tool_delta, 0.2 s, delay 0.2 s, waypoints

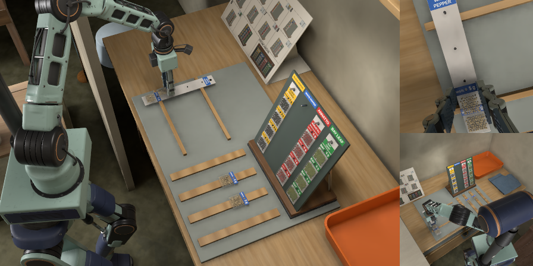R -149 1240 1135, 0 100 0, 37 0 -93, 36. Base. Camera 1303, -2 80 60, 100 3 0

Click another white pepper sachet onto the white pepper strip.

R511500508501500501495 B500500500
